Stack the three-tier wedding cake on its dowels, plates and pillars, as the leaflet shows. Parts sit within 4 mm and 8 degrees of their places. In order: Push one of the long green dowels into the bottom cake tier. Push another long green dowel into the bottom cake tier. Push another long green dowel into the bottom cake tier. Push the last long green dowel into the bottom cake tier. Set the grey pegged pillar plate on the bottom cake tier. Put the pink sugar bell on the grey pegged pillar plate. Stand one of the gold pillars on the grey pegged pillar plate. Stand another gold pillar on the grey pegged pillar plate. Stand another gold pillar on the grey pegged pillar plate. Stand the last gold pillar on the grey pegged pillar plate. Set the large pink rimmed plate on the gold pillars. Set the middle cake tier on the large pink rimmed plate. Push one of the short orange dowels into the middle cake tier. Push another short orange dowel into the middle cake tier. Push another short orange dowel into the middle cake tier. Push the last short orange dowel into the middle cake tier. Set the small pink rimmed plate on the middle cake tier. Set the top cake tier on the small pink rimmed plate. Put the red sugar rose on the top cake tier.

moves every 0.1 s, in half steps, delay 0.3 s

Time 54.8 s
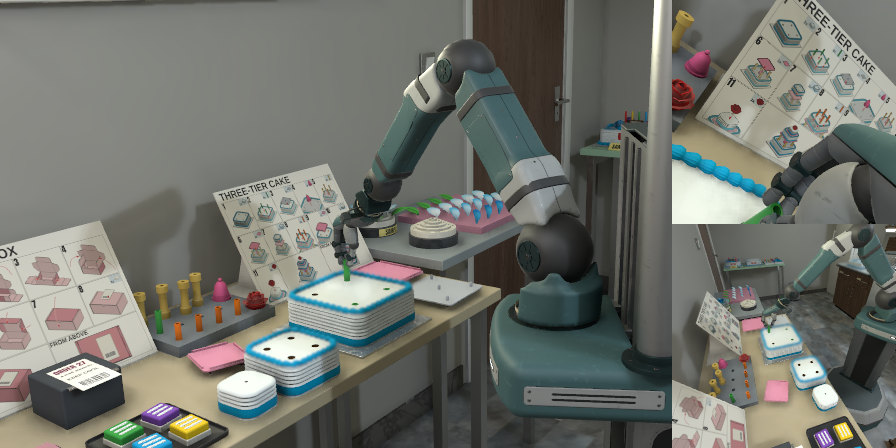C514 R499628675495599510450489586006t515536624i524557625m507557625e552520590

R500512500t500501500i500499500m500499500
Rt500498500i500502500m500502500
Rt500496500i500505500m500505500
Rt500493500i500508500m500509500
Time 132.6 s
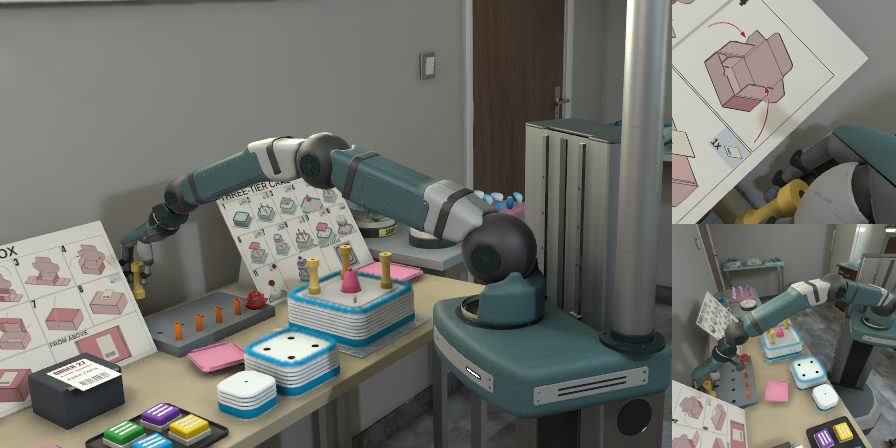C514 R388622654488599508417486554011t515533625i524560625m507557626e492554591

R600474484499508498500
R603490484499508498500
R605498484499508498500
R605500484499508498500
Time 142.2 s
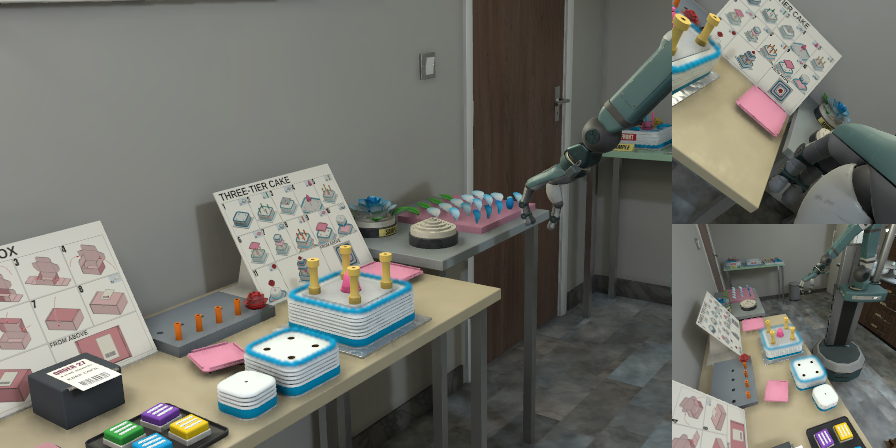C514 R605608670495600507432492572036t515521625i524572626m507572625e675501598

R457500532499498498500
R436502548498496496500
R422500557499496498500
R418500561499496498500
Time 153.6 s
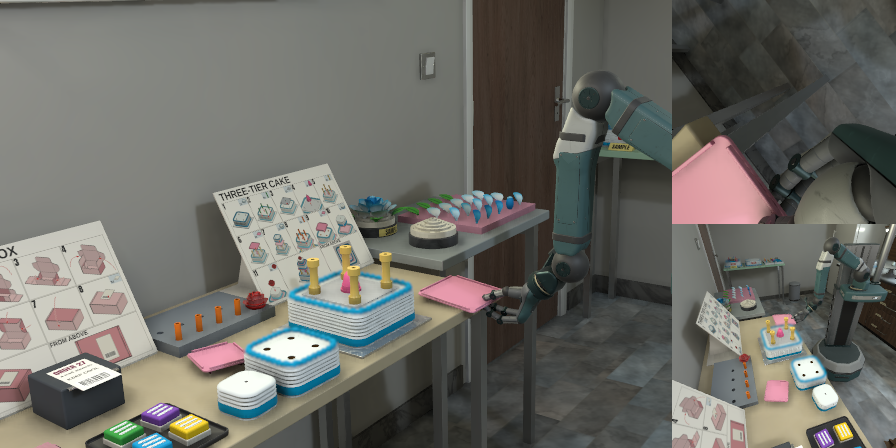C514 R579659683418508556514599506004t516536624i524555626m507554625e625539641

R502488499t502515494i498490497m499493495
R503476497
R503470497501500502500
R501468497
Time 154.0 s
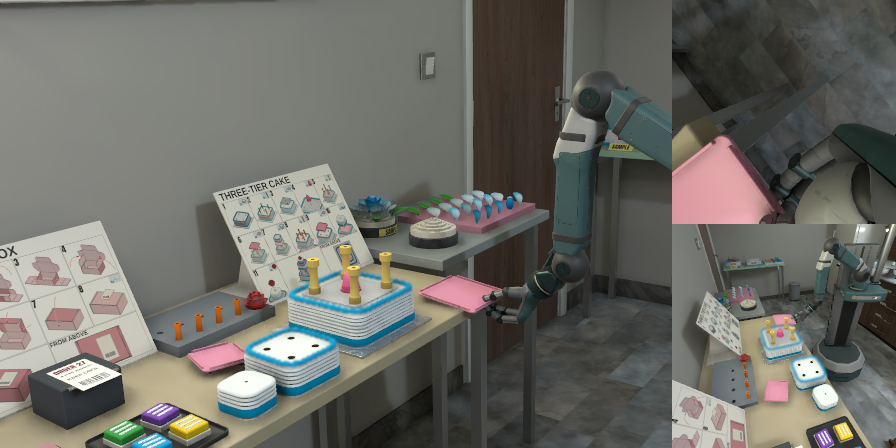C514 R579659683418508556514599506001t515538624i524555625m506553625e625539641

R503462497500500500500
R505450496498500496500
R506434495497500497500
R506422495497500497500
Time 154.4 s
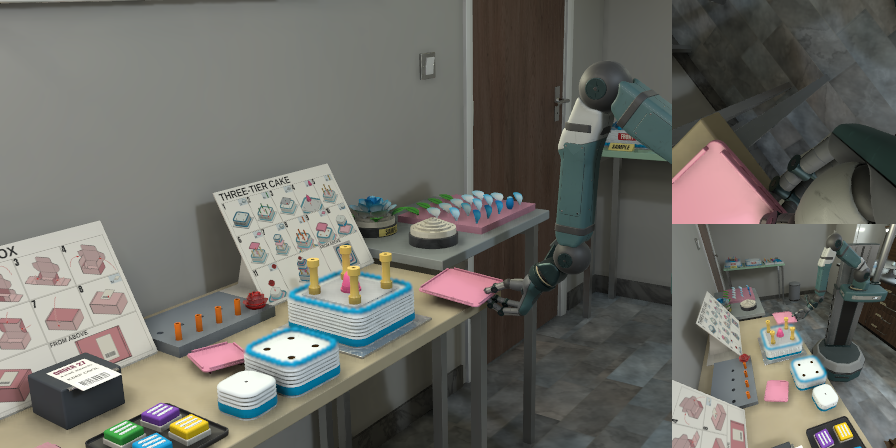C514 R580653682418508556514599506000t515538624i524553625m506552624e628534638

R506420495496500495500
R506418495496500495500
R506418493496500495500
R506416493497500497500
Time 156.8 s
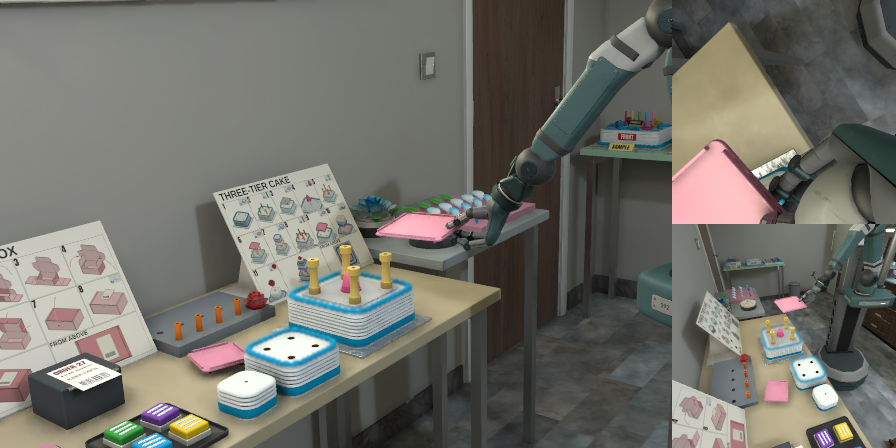C514 R551607651414520546523597501000t515538624i524553625m506553625e638504590

B559502530
B554501527
B547501523
B538501520
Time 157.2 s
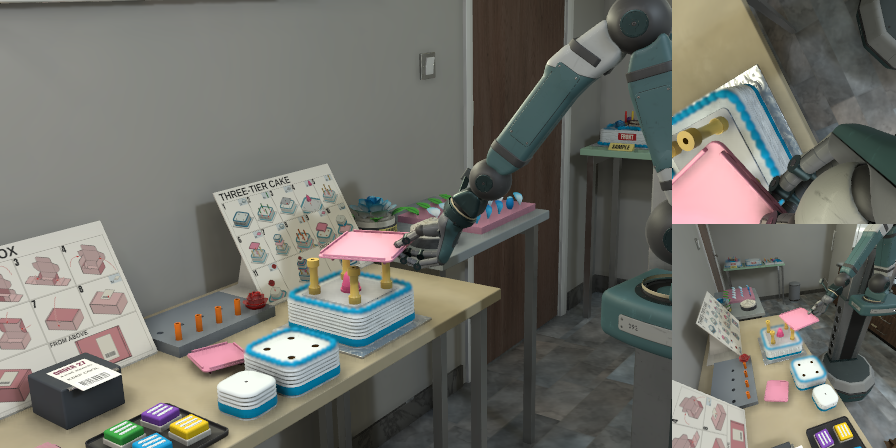C514 R523607621409520537523597503000t515538624i524553625m506553625e615504569

R502498502 B527501515
B516500508
hold
hold
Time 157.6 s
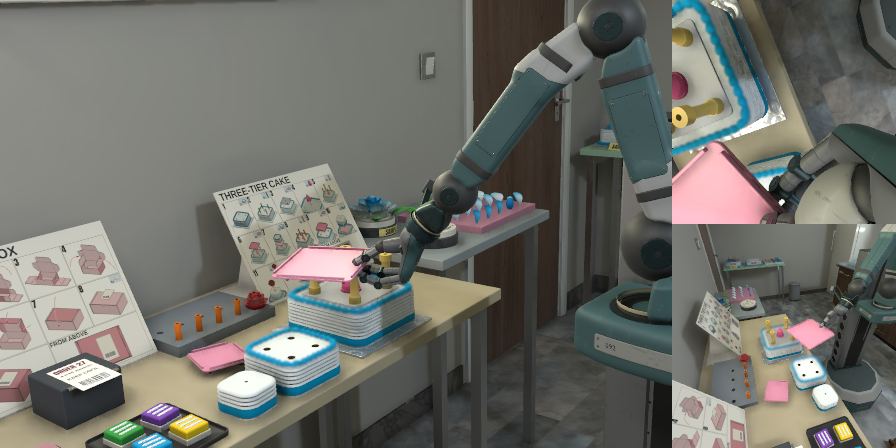C514 R504607597407520530522597505000t515538624i524553625m506553625e600504552

R502500504 B500500500
R502502520500504500500
R503502542500510502500
R508504568500514502500
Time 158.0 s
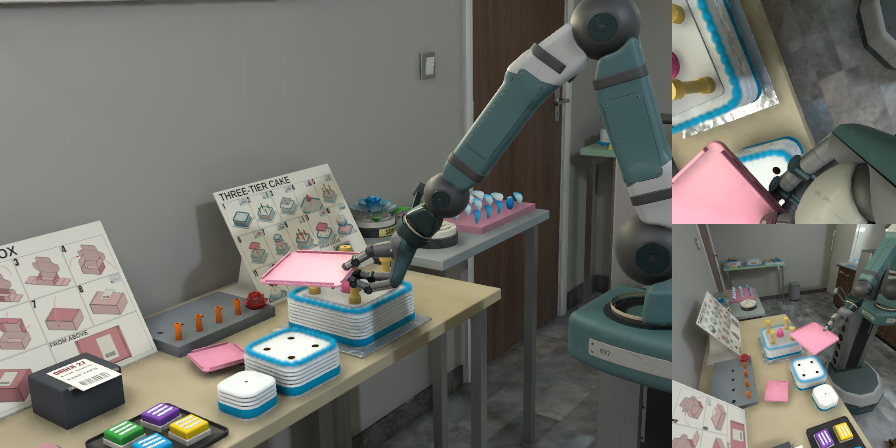C514 R501607593406520529522597505000t515538624i524553625m506553625e597504549

R512506583500518502500
R513506591502520502500
R513506595502520504500
R513508595502518504500
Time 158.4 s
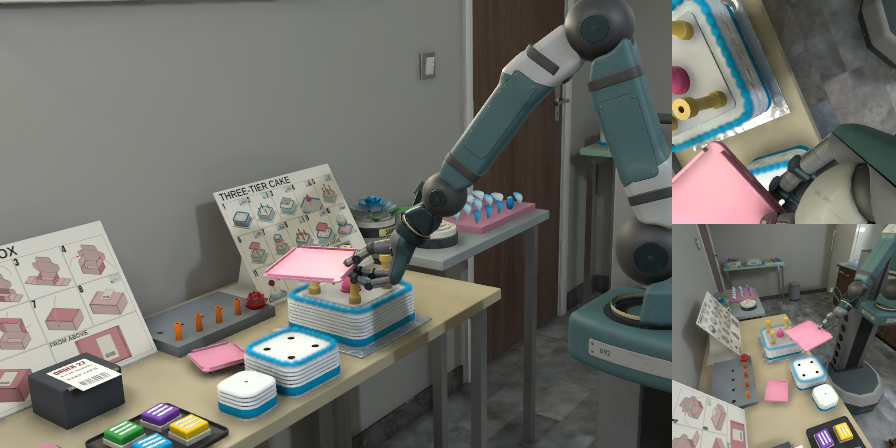C514 R502607602408519535522597504000t515538624i524553625m506553625e595504551

R513506595502518502500
R513506593502518502500
R512506587502516502500
R510504567502512502500
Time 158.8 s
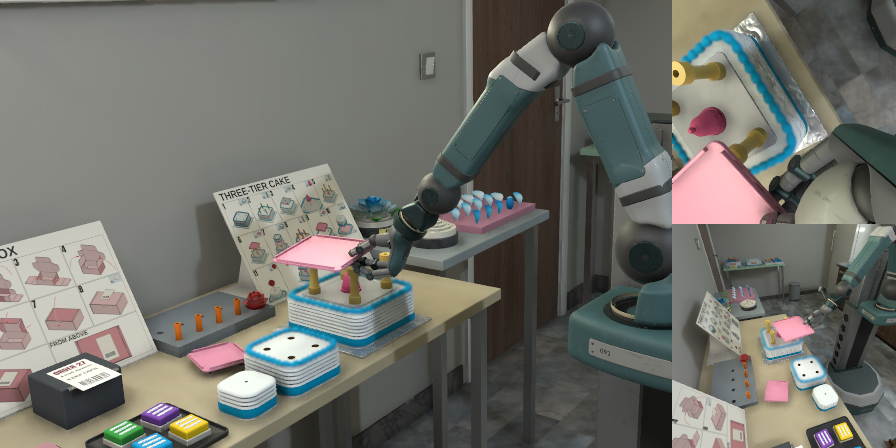C514 R504609624415517549521598502000t515538624i524553625m506553625e589508561

R509502545500508502500
R507500523
Ri498491496m500494497
hold
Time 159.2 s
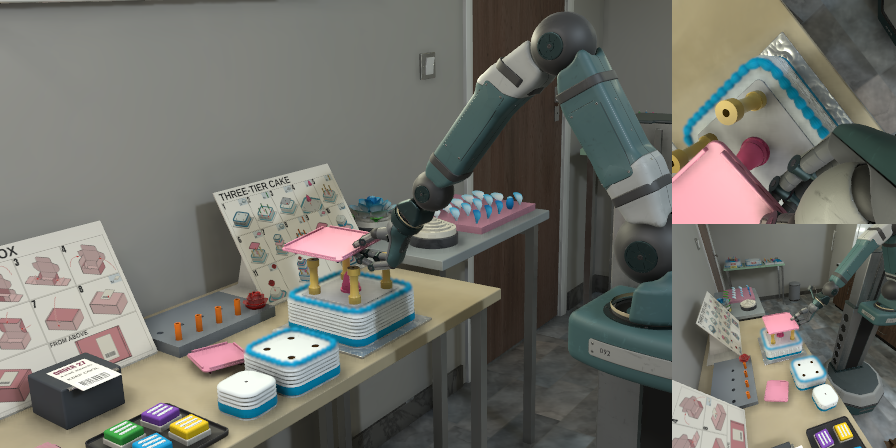C514 R506610641420516557520598501000t515538624i524553625m506553625e586511567

hold
R519504504502502500500
R533510506502502498500
R533514506502502496500
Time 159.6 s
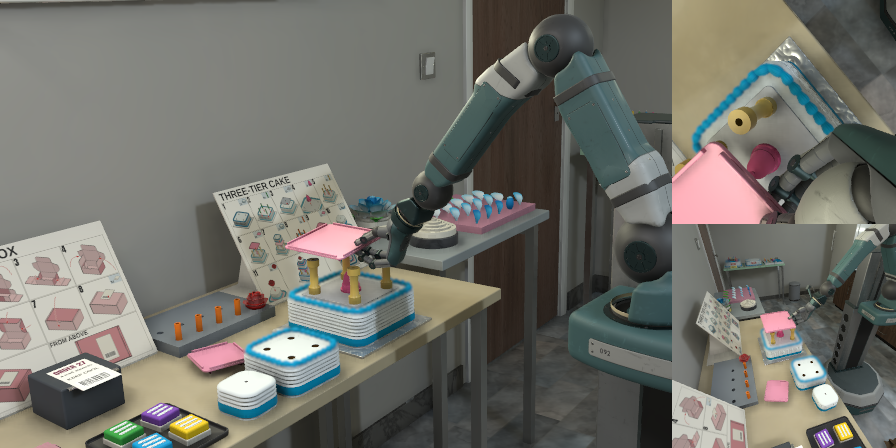C514 R507611643420516559520598500000t515538624i524553625m506553625e586511568

R525516507
R515516504
R506512501
R502510500
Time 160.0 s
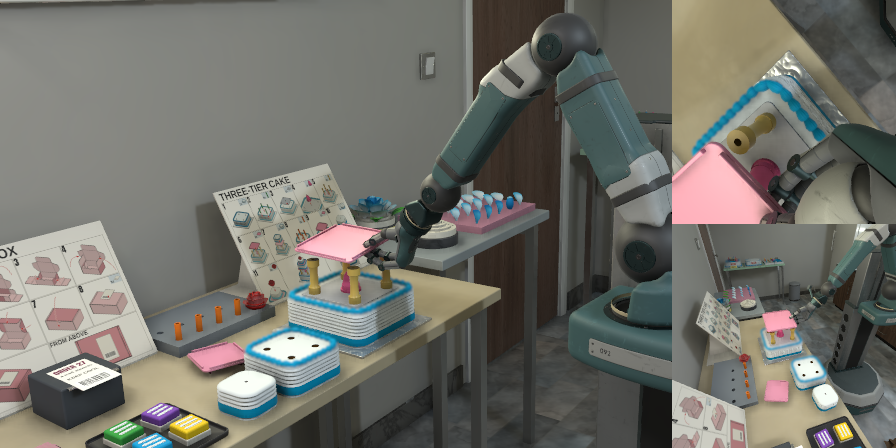C514 R513613644422517560522598501000t515538624i525552625m506553625e587511569

R500510500
R500510500500500500500
R500510500
R500510500
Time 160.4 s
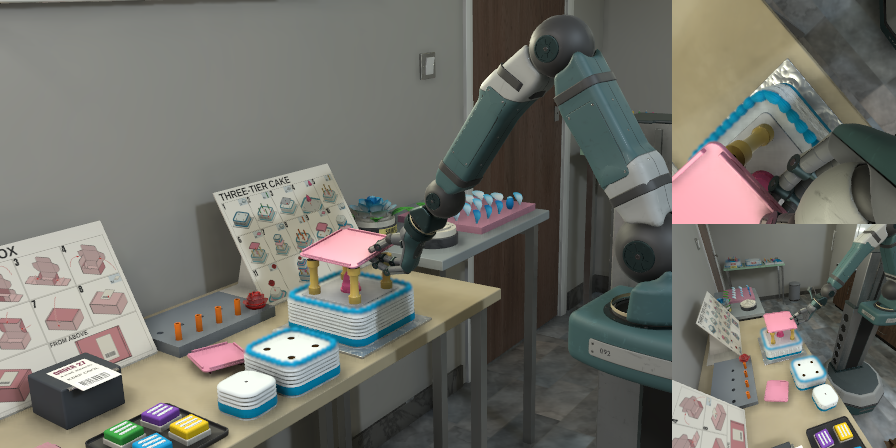C514 R514615644422517560522598501000t515538624i525552625m506553625e587512570

R500510500
hold
hold
hold
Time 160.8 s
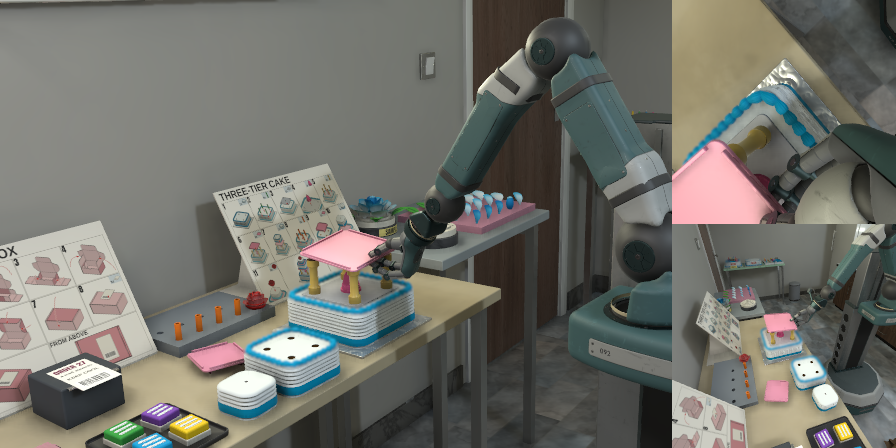C514 R514618644422517560522598501000t515538624i525553625m506552625e585513571

R500498502
R498496504
hold
R500498500
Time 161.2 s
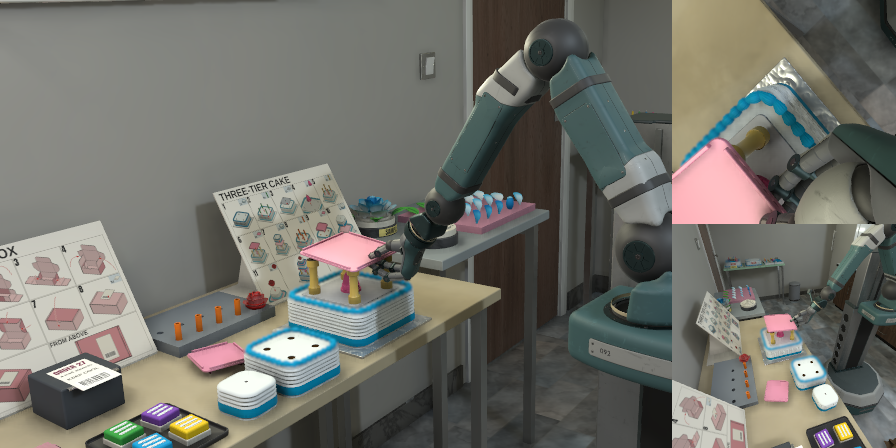C514 R514618644422517560522598501000t516538624i525553625m506552625e585513571

R502500496
hold
R502500500
R504500500
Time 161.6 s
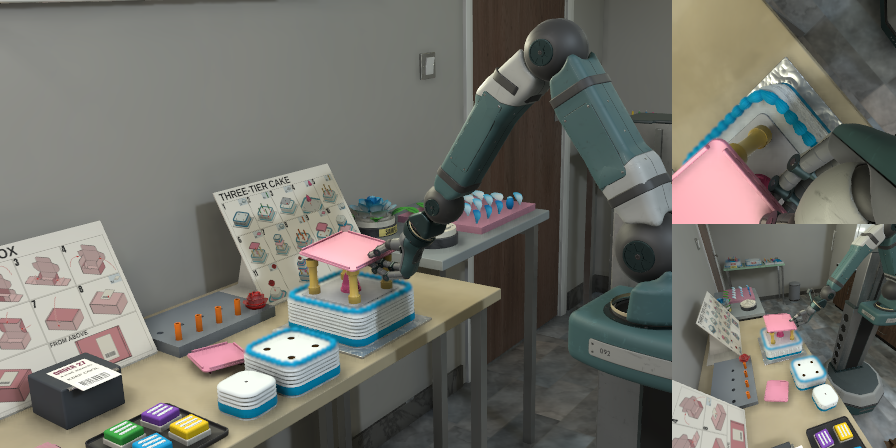C514 R513618645422517560522598501000t515538624i525553625m506552625e585513571

R504498502
R502498504
R500500504
R498500504
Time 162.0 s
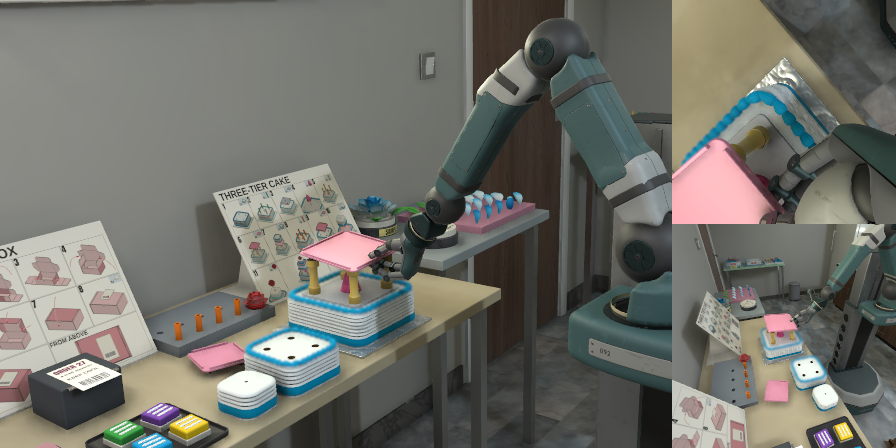C514 R514618644422517560522598501000t515538624i525553625m506552625e585513571

hold
R498500500
hold
R502500498
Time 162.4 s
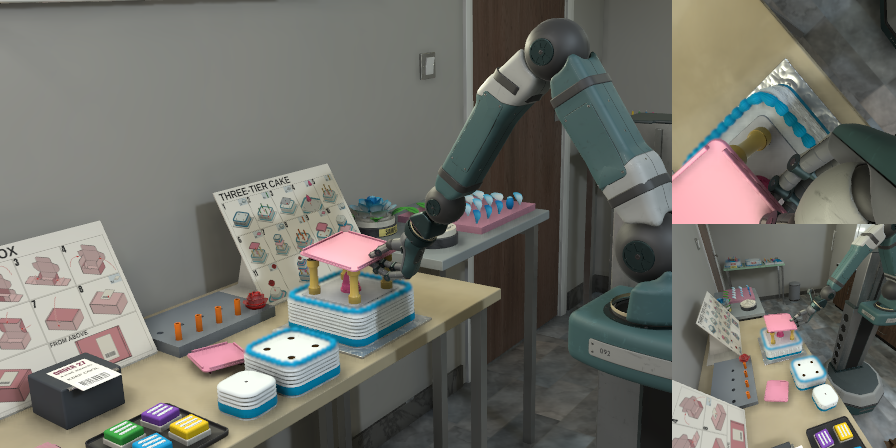C514 R514618645422517560522598501000t515538624i525553625m506552625e585513571

R502502498
R502504500
hold
hold
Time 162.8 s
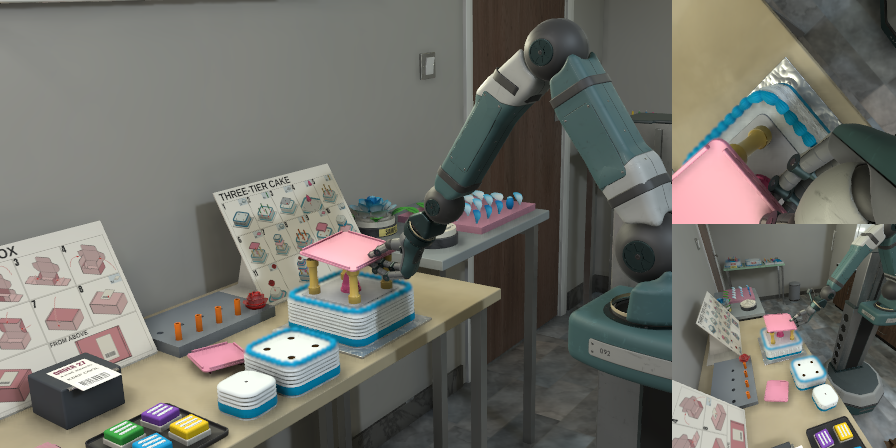C514 R514618645422517560522598501000t515538624i525553625m506552625e585513571

R500500500i496490496
hold
hold
R498498504
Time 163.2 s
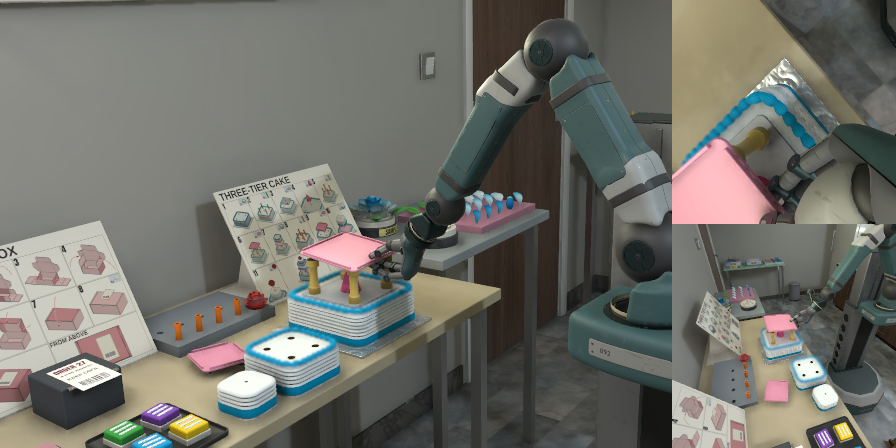C514 R514619644422517560522598501000t516538624i525553625m506552625e585513571

R497496504
R498496500
R500498496
R501500494
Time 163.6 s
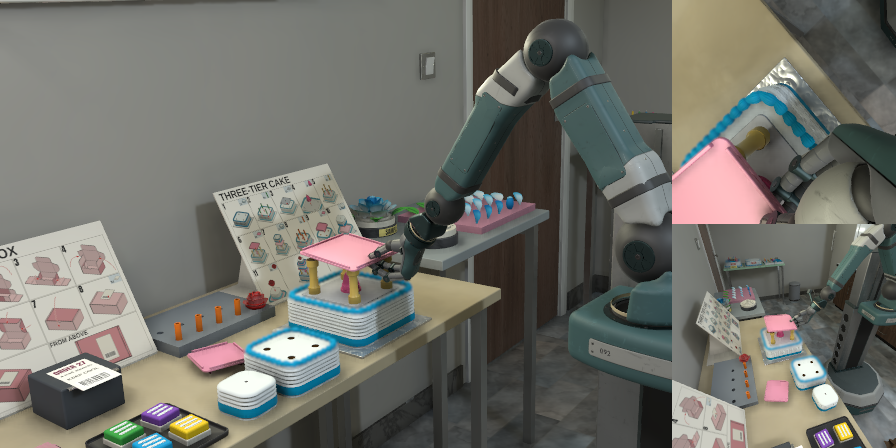C514 R513618645422517560522598501000t515538624i523553625m506552625e585513571

R502500496
R504498498
R506498499t501513495i499491496
R506500503
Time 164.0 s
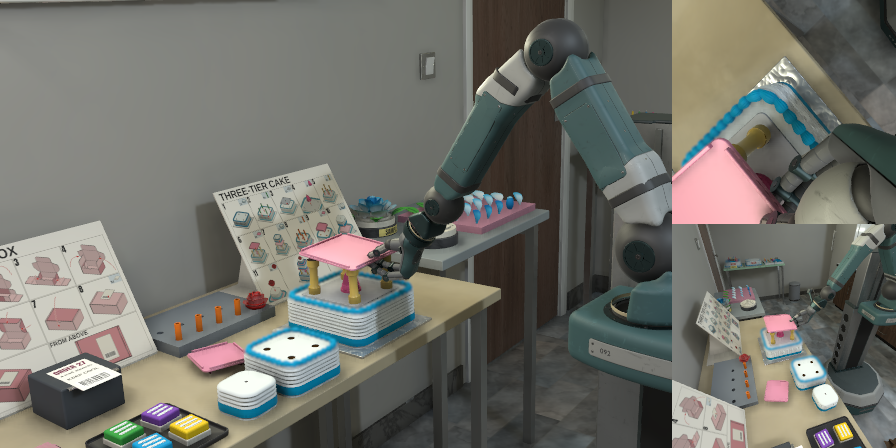C514 R513618644422517560522598501000t515538624i523553625m506552625e585513571

R503500506
R501500506
R499498506
R496498502
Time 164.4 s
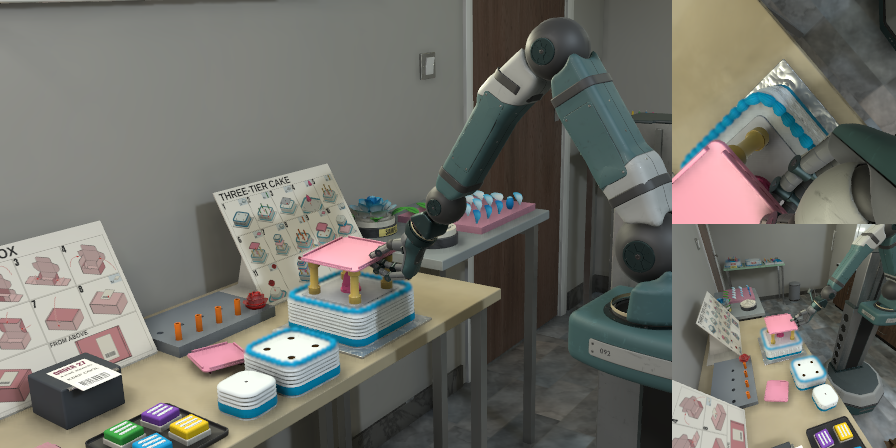C514 R514618644422517560522598501000t515538624i524553625m506552625e585513571

R496500500
R498500498
R502500496
R504502498
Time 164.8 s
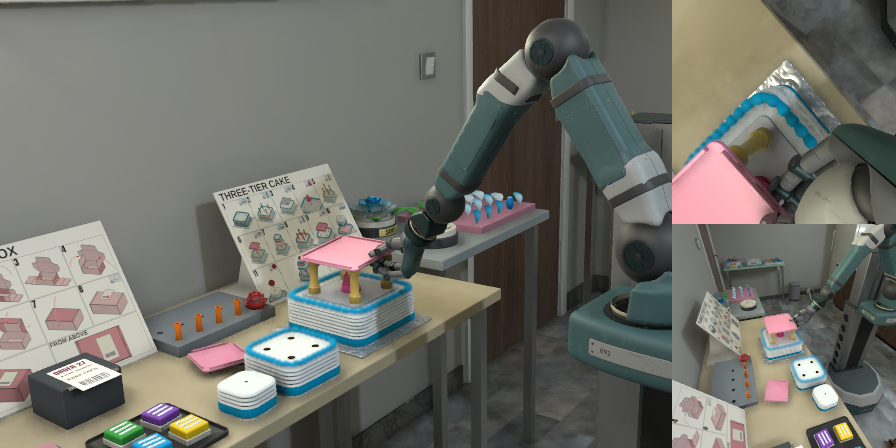C514 R514618645422517560522598501000t515538624i524553625m506552625e585513571

R502504500
hold
hold
hold
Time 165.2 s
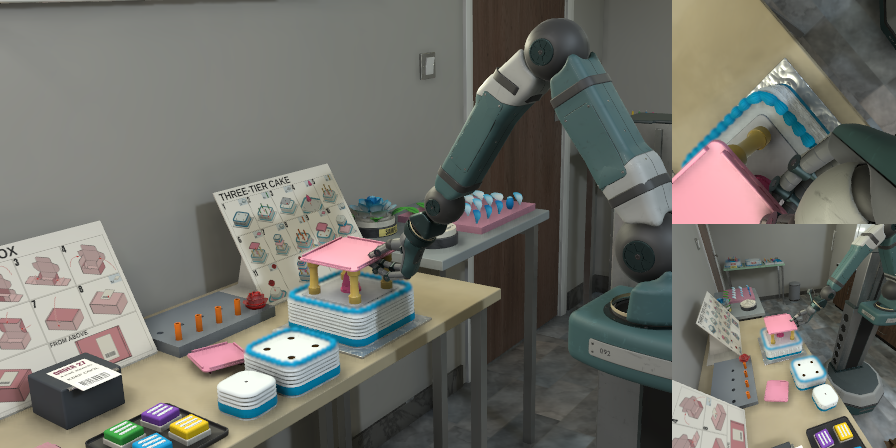C514 R514618645422517560522598501000t515538624i524553625m506552625e585513571

R500502500
Rt500511497i498493498m500497499
Rt500504499i499498499m500499499
R502500500t500499500i500501500m500501500
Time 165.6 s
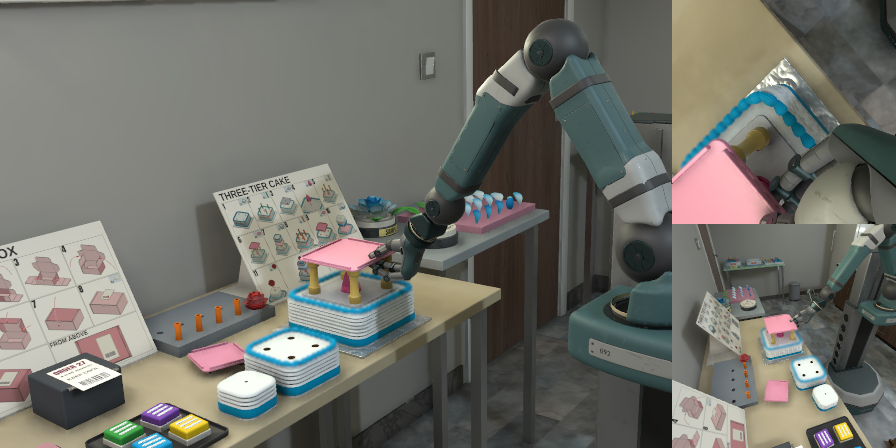C514 R514619645422517560522598501000t515538624i524553625m506552625e585513571

Rt500497500i500503500m500503500
Rt500495500i500504500m500505500
Rt500488500i501513499m500515500
Rt500492500i501514499m500512500
